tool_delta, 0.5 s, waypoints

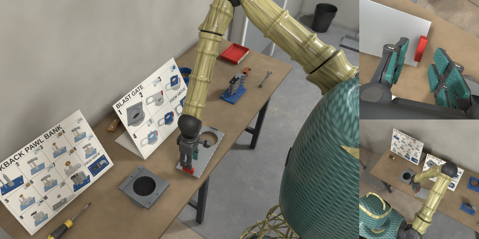R 44 1076 762, 2 100 0, -46 1 -89, 44. Base. Camera 2028, 0 74 68, 100 0 0

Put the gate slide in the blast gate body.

R498503564500498501499 B500500500
